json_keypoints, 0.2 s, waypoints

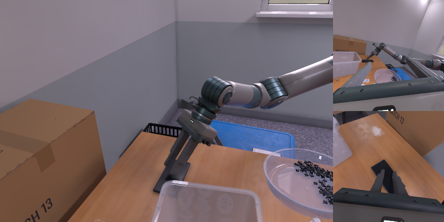R 937 -218 43, 57 2 -82, 2 -100 0, 30. L 628 235 291, 18 -98 -7, -89 -20 40, 128. Camera 1175 311 545, -35 -81 -47, -91 41 -4
{"right": {"points": [867.7, -220.1, 141.5, 936.1, -193.3, 43.4, 937.2, -243.2, 43.3]}, "left": {"points": [606.1, 352.6, 299.7, 562.0, 220.5, 321.3, 694.2, 249.5, 261.5]}}

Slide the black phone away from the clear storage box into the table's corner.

{"right": {"points": [868.0, -219.2, 134.6, 936.1, -193.2, 36.1, 937.2, -243.2, 36.3]}, "left": {"points": [606.1, 352.7, 299.8, 562.0, 220.5, 321.2, 694.3, 249.6, 261.5]}}
